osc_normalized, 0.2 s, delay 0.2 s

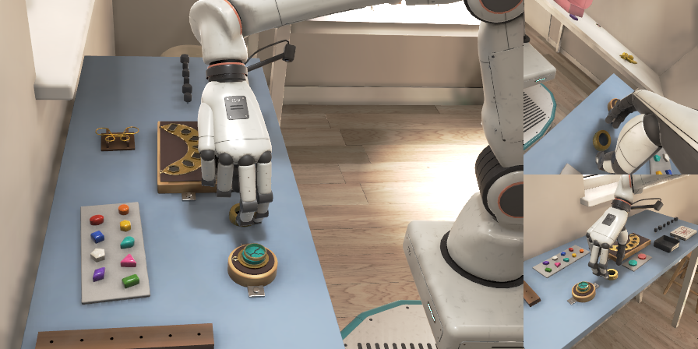R 528 28 43, 0 0 -100, -18 98 0, 64, tips 21 23 177, 34 109 178, 9 109 178, -14 57 93, -31 55 84. Base. Camera 596 865 684, -9 -81 -57, -100 6 8

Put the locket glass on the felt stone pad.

[-0.003, -0.003, 0.053, 0.000, 0.000, 0.000, 0.08, 0.000, 0.000, 0.000, 0.000, 0.000, 0.000, 0.000, 0.000, 0.000, 0.000, 0.000, 0.000, 0.000, 0.000, 0.000, 0.000, 0.000, 0.000]
